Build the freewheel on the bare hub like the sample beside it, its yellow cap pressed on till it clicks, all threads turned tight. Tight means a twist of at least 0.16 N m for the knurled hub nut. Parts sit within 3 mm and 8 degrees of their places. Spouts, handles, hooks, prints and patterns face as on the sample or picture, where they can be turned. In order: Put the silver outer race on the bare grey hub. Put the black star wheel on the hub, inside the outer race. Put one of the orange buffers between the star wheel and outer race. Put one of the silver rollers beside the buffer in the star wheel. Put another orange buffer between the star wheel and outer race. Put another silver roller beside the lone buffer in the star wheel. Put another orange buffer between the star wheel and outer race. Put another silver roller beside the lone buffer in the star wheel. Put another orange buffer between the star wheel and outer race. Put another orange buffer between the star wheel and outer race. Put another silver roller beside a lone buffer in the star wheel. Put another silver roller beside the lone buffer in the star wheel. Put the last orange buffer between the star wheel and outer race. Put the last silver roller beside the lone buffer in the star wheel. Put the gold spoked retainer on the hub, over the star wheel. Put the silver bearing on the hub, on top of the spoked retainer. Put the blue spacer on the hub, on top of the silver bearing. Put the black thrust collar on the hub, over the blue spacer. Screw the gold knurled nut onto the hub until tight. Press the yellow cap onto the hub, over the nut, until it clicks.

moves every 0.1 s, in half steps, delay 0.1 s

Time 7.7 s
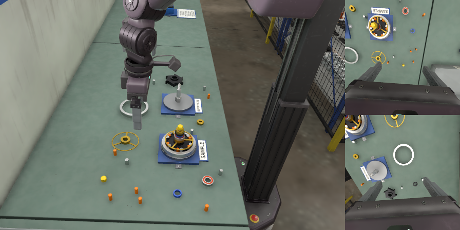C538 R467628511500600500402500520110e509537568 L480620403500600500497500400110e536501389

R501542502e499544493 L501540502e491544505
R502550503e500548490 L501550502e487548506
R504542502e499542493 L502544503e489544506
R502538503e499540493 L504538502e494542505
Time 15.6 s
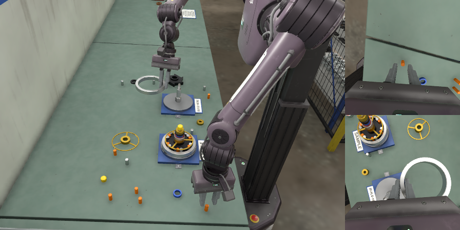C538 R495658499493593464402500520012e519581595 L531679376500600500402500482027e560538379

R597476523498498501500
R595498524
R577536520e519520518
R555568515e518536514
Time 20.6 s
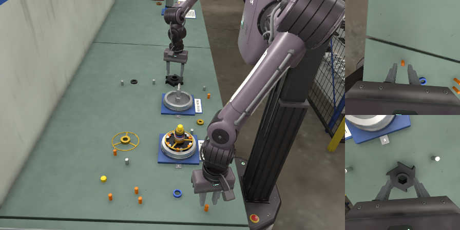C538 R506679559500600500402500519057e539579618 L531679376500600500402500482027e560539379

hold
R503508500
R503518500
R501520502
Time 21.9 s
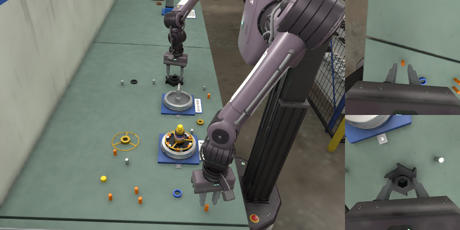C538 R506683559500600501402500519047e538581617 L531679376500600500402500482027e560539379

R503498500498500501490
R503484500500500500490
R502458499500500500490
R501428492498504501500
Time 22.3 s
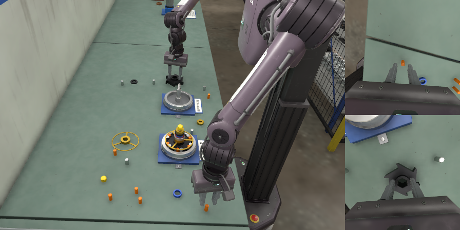C538 R506682559500600500402500519040e539581617 L531679376500600500402500482027e560539379

R504408479498508501500e493454501
R505402461500510500500e468436482
R507410441502512499500e453426463
R509430421500512500500e441426442
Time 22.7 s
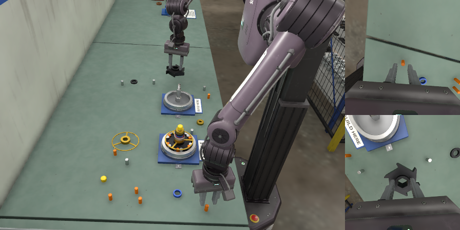C538 R506665554500600500403500524040e537572616 L531678376500600500402500482027e560539379

R511452407500512500500e434428420
R511466402500512500500e436444413
R510472400500512500500e442464408
R512478399498512501500e450466402
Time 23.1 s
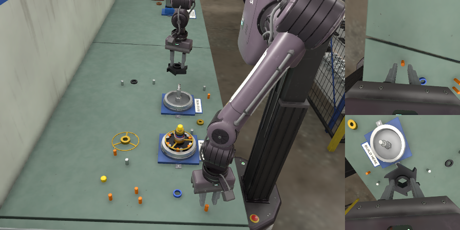C538 R508653535500600500406500533040e523557601 L531679376500600500402500482027e560539379

R513484400498512501500e458476398
R510496416500510500500e466496415
R507510441500508500500e476512440
R505514468498506501500e487514467
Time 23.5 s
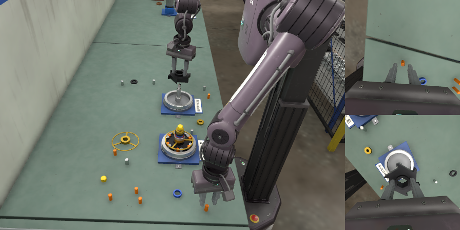C538 R510651513500600501409500541040e514553581 L531679376500600500402500482027e560538379

Re494510487
hold
hold
hold
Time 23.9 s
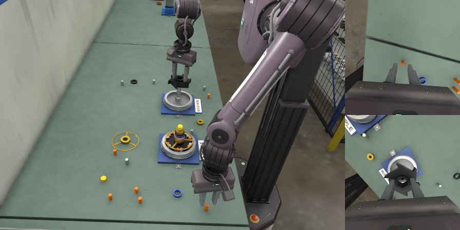C538 R510653509500600500410499543040e512555577 L531678376500600500402500482027e560538379

R501500502
R501504502499500498500
R502518503
R502534503
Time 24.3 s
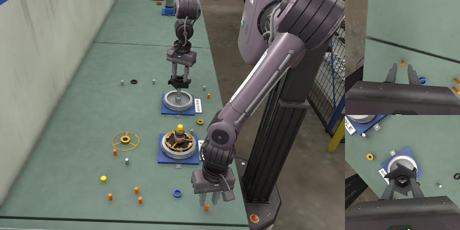C538 R510654509500600500410500543040e512555577 L531679376500600500402500482027e560538379

R502544503
R501546502
R501544502e494522479
R504538502
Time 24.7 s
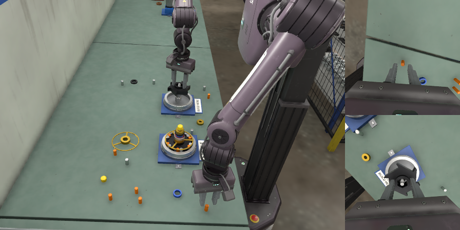C538 R510664509500600500410500543040e510561575 L531679376500600500402500482027e560538379

R502528503
R504520502
R501516502
R501514502
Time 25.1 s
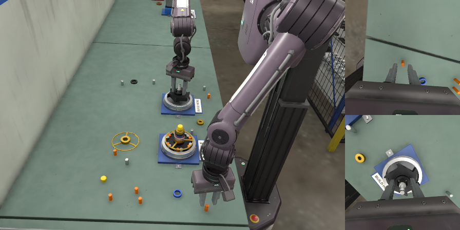C538 R510671509500600500410500543040e510565573 L531679376500600500402500482027e560538379

R501514502
R502516503
R502516503
R502514503
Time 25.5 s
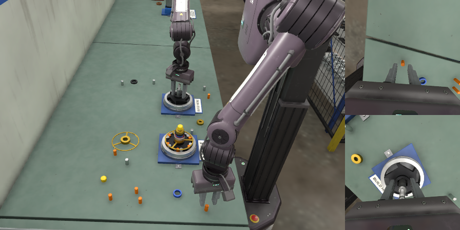C538 R510675509500600500410500543040e509567573 L531679376500600500402500482027e560538379

R501506502
hold
hold
R502504503 L500508500
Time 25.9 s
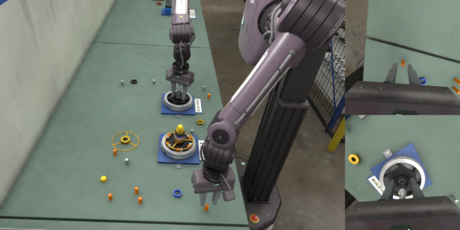C538 R510677509500600500410500543040e509568572 L531679376500600500402500482027e560538379

L500518500
R502504503502500499500 L500520500
L500516500
hold
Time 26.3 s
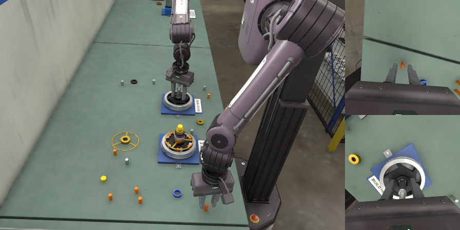C538 R510677509500600500410500543040e509568572 L531682375500600500402500482027e560542377

hold
hold
R502506503500500500513 L501498502500500500480
hold
hold
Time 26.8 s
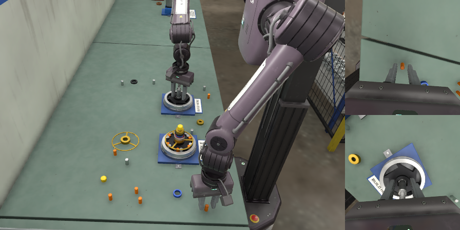C538 R510677509500600500410500543040e509568572 L531683375500600500402500482027e560543377

hold
hold
hold
hold
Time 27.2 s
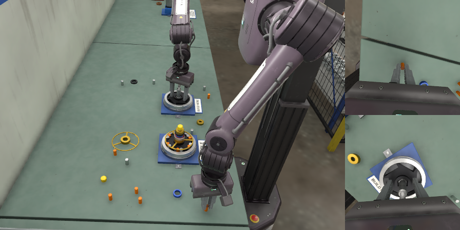C538 R510678509500600500410500543053e509569572 L531683375500600500402500482010e560543377

hold
R506492508 L501484507
R515478516 L501462517
R532474531500506500500 L501450537500508500500
R551484551500516500500 L503452564500522500500
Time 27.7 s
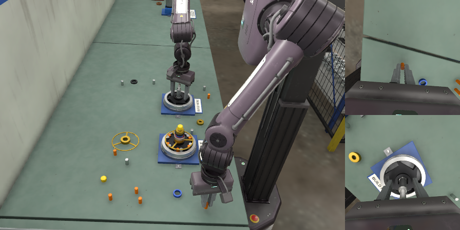C538 R511676510500600500410500543053e510567574 L530680377500600500402500482009e560540378

R550494550500516500500 L504468563500524500500
R526498526500508500500 L503486533500514500500e521506494
L501498504500504500500e543528476
Le547534473
